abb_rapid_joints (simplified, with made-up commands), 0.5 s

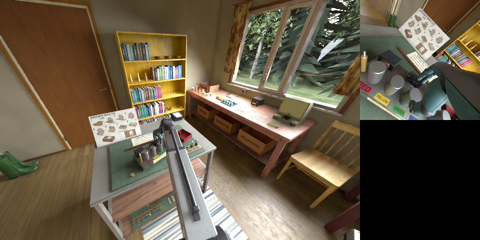R joints 24 98 119 19 -66 -32, 702 -215 174, 0 0 -100, 100 9 0, 54, tips 15 13 122, 24 82 123, 6 82 123, -8 31 78, -18 32 71. Torso joints 588. Base. Camera 24 114 797, 67 -54 -51, -63 -78 0
MoveAbsJ [23.9,97.7,119.0,18.9,-65.5,-32.1], v10, fine, tool0;
g_MoveTo 54.0;
Set_thumb [15.1,13.0,121.9];
Set_index [23.8,81.9,123.5];
Set_middle [6.2,82.1,123.0];
Set_ring [-8.3,31.3,78.5];
Set_little [-18.2,32.0,70.5];
Set_torso [588.4];
Set_base [0.0,0.0,0.0];

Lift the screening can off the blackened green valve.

MoveAbsJ [24.7,97.6,124.3,18.7,-65.7,-32.6], v50, fine, tool0;
g_MoveTo 54.1;
Set_thumb [15.0,12.5,121.9];
Set_index [24.3,81.3,123.5];
Set_ring [-8.3,31.2,78.1];
Set_little [-18.0,32.0,70.9];
Set_base [0.1,0.0,0.0];
